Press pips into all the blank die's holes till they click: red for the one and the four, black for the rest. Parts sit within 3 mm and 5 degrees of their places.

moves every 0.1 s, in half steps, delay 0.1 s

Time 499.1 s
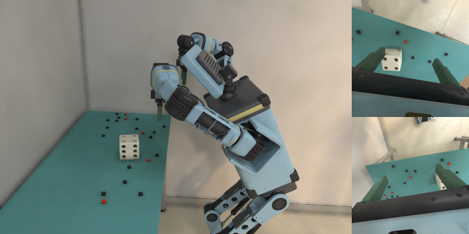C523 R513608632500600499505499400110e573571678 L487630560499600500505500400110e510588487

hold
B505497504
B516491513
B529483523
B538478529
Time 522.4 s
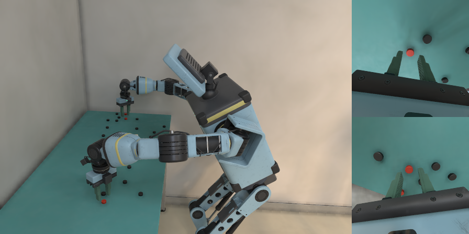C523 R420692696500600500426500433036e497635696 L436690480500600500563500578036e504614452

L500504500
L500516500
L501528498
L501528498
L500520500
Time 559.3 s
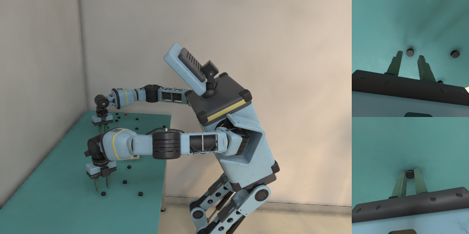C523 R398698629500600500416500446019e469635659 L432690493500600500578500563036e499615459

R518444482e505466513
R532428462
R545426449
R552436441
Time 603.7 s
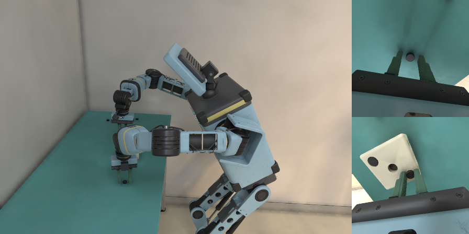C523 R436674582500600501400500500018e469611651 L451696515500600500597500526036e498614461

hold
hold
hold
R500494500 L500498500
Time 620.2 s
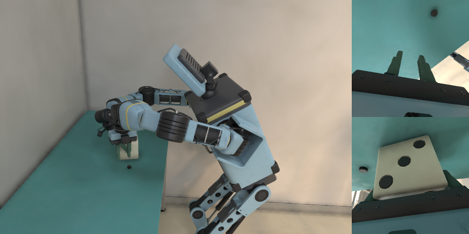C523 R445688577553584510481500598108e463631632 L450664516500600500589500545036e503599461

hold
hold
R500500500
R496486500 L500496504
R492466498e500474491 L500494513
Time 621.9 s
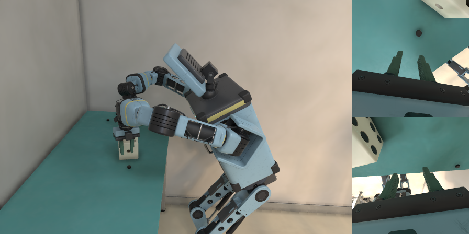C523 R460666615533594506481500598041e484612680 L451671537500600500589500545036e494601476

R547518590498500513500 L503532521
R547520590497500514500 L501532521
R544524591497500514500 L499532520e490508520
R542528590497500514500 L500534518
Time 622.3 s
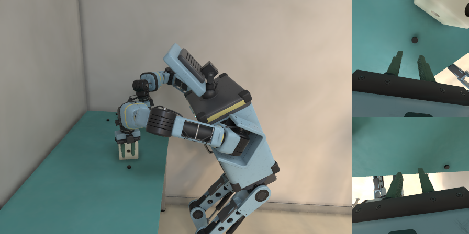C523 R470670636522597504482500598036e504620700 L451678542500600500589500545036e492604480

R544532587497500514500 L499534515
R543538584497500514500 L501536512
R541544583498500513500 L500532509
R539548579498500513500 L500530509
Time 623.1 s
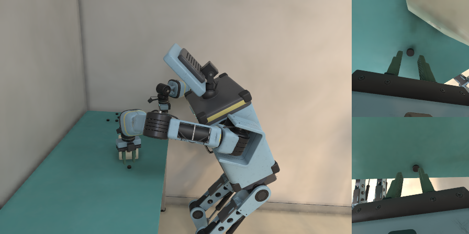C523 R488690670502600500482501598036e552643712 L451690546500600500589500545036e489610484

R504512511501500503500e515506496
hold
R500502500500500500500 L500502500
hold
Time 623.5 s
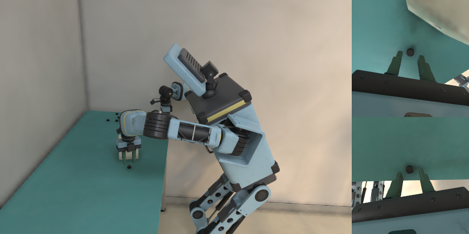C523 R488692672500600500481500598036e554643711 L451690546500600500589500545036e489610484

L500502500
L500516500
L500530500
L500528500
L500518500
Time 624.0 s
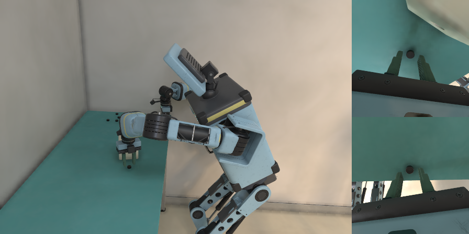C523 R488692672500600500481500598036e554643711 L451694546500600500589500545036e488612484

L500508500
hold
hold
L500500500500500500474
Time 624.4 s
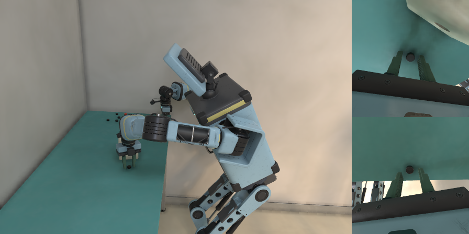C523 R488692672500600500481500598036e554643711 L451696546500600500589500545036e488613484

hold
hold
hold
L500494500
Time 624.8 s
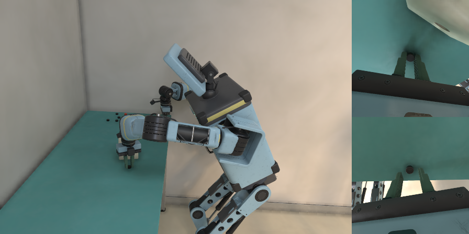C523 R488692672500600500481500598036e554643711 L451696546500600500589500545018e488613484

L500480500
L502458505
L501434516
L503422526
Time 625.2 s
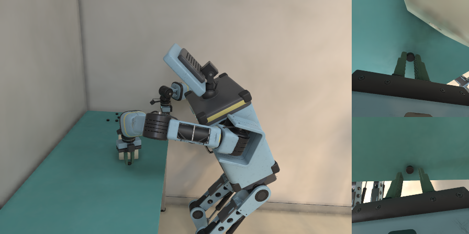C523 R488692672500600500481500598036e554643711 L451687547500600500589500546018e489609484

L504422538e508456529
L506430547
L506438559
L507454566
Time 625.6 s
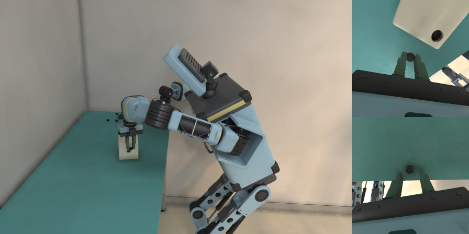C523 R488692672500600500481500598036e554643711 L452671558500600500589500546018e490601492

L508472569
L507490557
L504504538
L501506521
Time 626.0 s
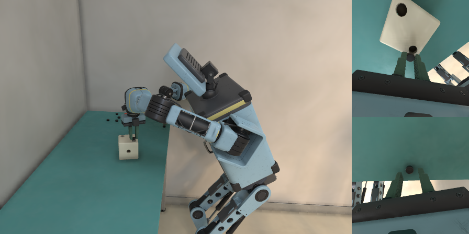C523 R488692672500600500481500598036e554643711 L454668570500600500589500546018e489600503

L501504507
hold
hold
hold
R498508499 L497504501
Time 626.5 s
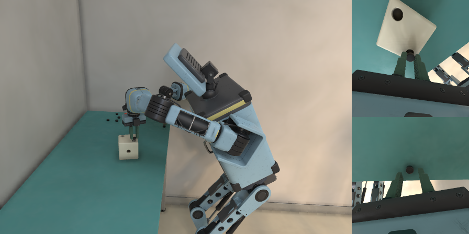C523 R488692672500600500481500598036e554643711 L454668571500600500589500546018e489601503

R499516497 L495510502502502501500
R499520497 L497514501502508501500
R498518499 L500516500500516500500
R500514500 L500512500500524500500
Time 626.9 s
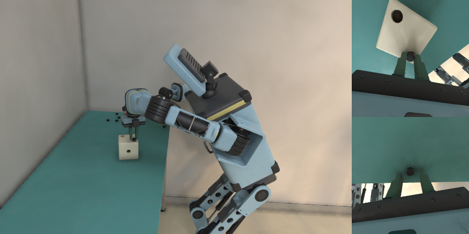C523 R488696671500600500481500598036e554643711 L453671571500600501591500542018e489603503

R500510500 L500506500500530500500
R500506500 L500500500500520500500
L500500500
hold
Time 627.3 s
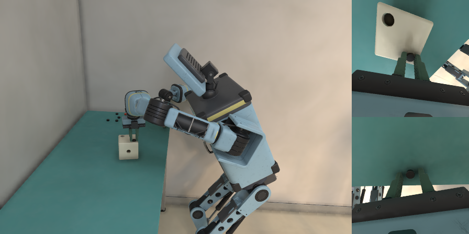C523 R488698671500600500481500598036e554643711 L453672571500600501596500526018e488604503

hold
R500500500500500500474 L500500500500500500510
L500500500500500500507
hold
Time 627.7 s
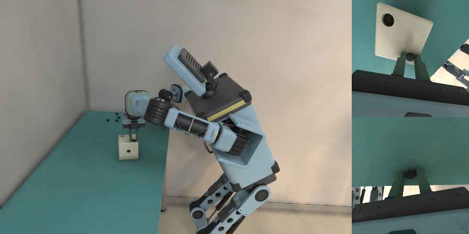C523 R488698671500600500481500598019e554643711 L453672571500600501596500526028e488604503

hold
R500496500 L500498500
R500484500 L500494500
R498468495 L500488500500500500483
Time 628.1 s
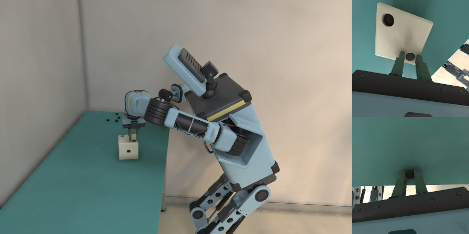C523 R488696671500600500481500598019e554643711 L453671571500600501596500526025e488604503

R484450470
R467438441 L500502500
R456440427 L498516499
R452450421 L498524499
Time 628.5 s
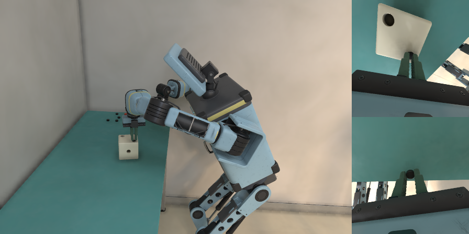C523 R482684660500600501481499598019e538636712 L453672571500600501596500526007e488604503

R451458415 L500524500
R449464414 L500526500
R447470413e394442457 L500514500
R445474413 L504496496
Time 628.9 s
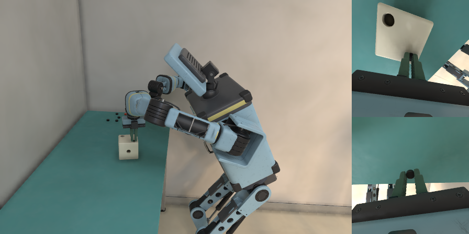C523 R470676641500600500481500598019e513624705 L453672571499600500596501526007e488604503

R446474411 L524466478e512470470
R449478410 L545440458500500500529e525448445
R450480408 L564446443e528452429
R447484409 L573468434e531462419
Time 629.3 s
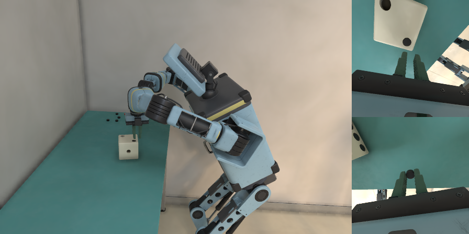C523 R458670621500600500481500598019e492613690 L462663563499600500596501526031e492596493

R445490408 L570492434e532472422
R445494408 L565508441
R447496409 L547514459
R447498409 L528510476
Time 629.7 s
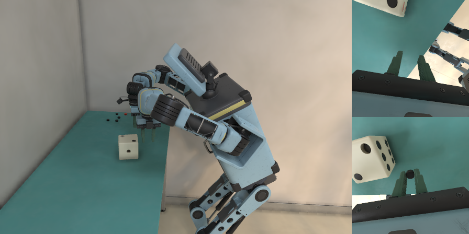C523 R446669600500600500481500598019e478609670 L476663550499600500596501526036e498592478

R448502416 L512506488
R454504426
R467504446
R479504470e490496466
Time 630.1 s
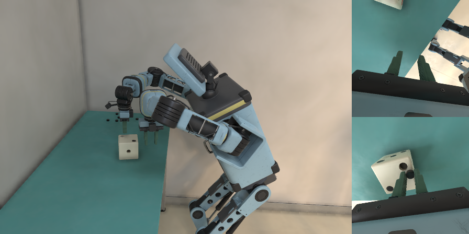C523 R437670584500600500481500598019e470609653 L477664549500600500596500526036e499592477

R490502488
hold
hold
hold
hold
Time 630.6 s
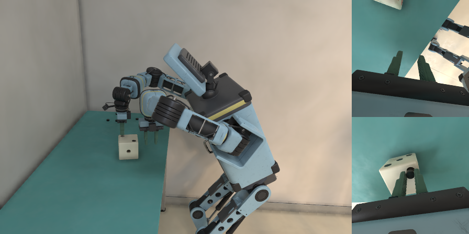C523 R435670582499600500481500598019e470608651 L477664549500600500596500526036e499592477

R500506500499500497500
R501514503
R501518503499492497500
R500516500498484499500
R498510499500474500500
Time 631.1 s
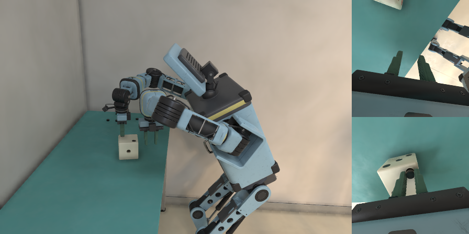C523 R435673583501600499477501597019e469611652 L477664549500600500596500526036e499592477

R500506500500470500500
R500502500500480500500
hold
hold
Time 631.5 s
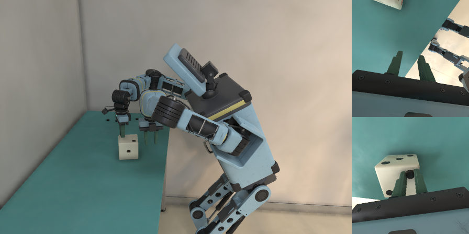C523 R435674583501600499461501592019e469612652 L477664549500600500596500526036e499592477

R500500500500500500510
R500500500500500500506
hold
hold
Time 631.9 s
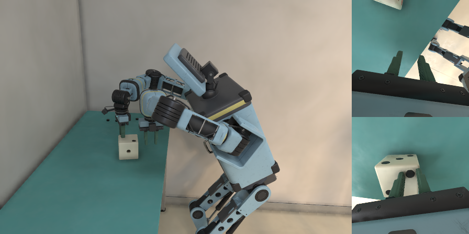C523 R435674583501600499461501592025e469612652 L477664549500600500596500526036e499592477

hold
R500494500
R500488500500500500484
hold
R500500500
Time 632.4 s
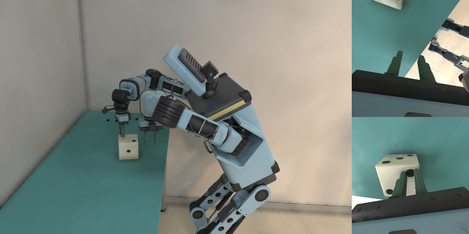C523 R435672583501600499461501592007e469611652 L477664549500600500596500526036e499592477

R500512500
R500520500
R500522500
R500526500
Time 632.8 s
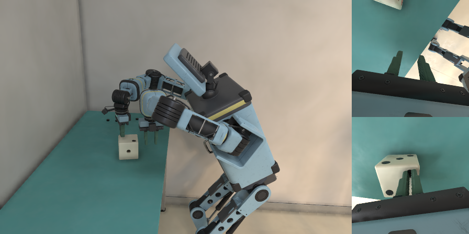C523 R435674583501600499461501592007e469612652 L477664549500600500596500526036e499592477

R500526500
hold
hold
R500510500 L500498487
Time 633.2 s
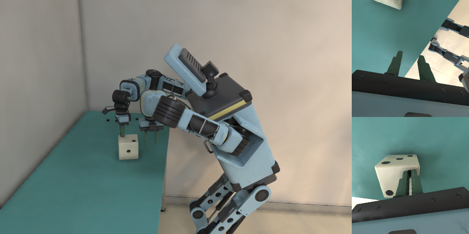C523 R435674583501600499461501592007e469612652 L478664549500600500596500526036e499592477

R500494500501498498500 L505494467
R504484497506488496500 L515486438
R510478494512478493540 L523482418e546494425
R511482492518472491540 L527486406e554500418
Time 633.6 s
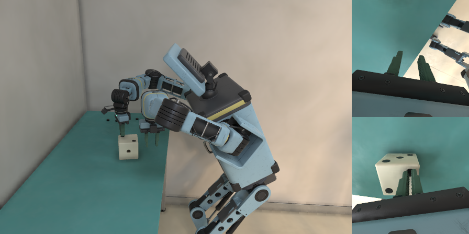C523 R436671582504600505453498588007e468611648 L480661537499600500596501526036e505592465

R509486491518470491540 L526492403e558512415
R509490491518468491540 L525498405e556532414
R509490491518468491540 L527502406e558546415
R509490491518470491540 L527506404e565546423
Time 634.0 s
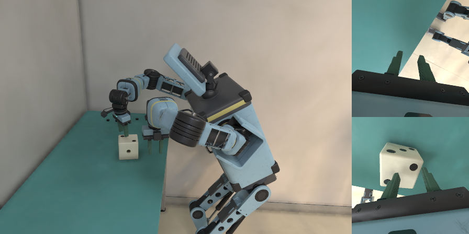C523 R438668580508598520433491574064e467609639 L486660515499600500596501526036e518598445

R510492489518470491540 L527508406e571540433
R510494489518470491531 L523512413e574534441
R509496491518470491500e505480453 L520514423
R509498491518470491500e511466450 L516512445
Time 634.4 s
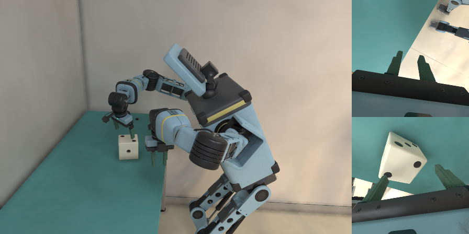C523 R440667578508594534417487555110e467606629 L491663496499600500596501526036e535607432

R510496489518470491500e514466449 L510508467
R510498489518470491500e511480452 L503504486
R507500490518470491500e508492457
R507500490517470493500e511486454
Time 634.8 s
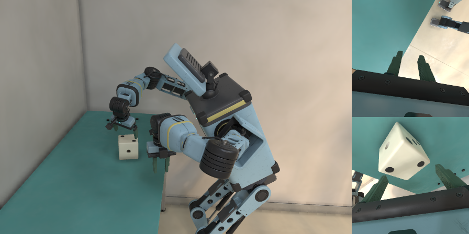C523 R442666575505588548406488532110e469601618 L493664492499600500596501526036e539609429

R508502488517470493500e512488457
R508502488518470491500e509498455
R505504489518470491500e507504463
R505506489518470491500
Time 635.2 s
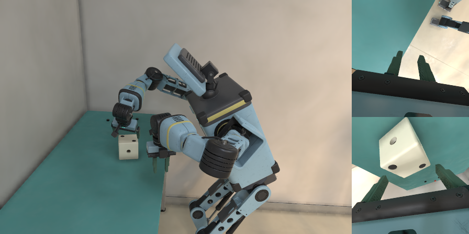C523 R444667573497580560401491507110e472600609 L493664492499600500596501526036e538609429

R505506489518470491500e510502462
R505506489517472493500e517490461
R504506491514476494500e515492465
R504506493510482494500e507500481
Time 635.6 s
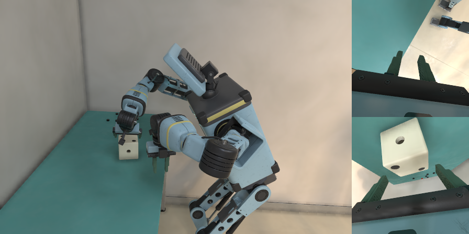C523 R445668570488572568401498485110e475600601 L493664492499600500596501526036e538609429

R502504496506488496500
hold
hold
hold
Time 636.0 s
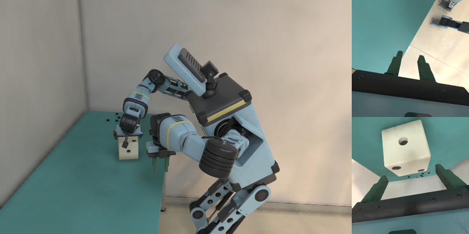C523 R445669570486571569402500480110e475600600 L493664492499600500596501526036e538608429

R500510504
R500524509500502500500
R498546517
R495560524
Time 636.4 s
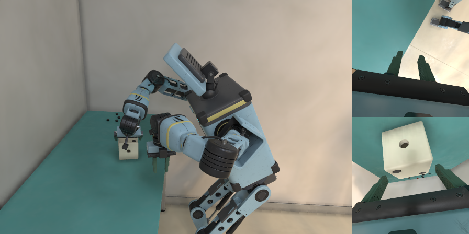C523 R445674572486571570402500481110e473603601 L493664492499600500596501526036e538608429

R494562526
R496554522
R497538514
R498522508
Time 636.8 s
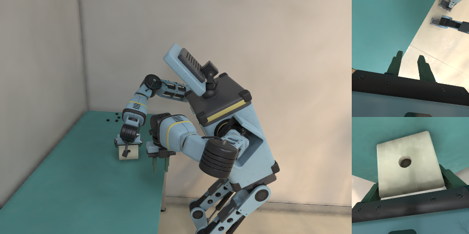C523 R444686577486571570402500481110e471608603 L493664492499600500596501526036e538608429

hold
hold
R500500500500500500475
hold
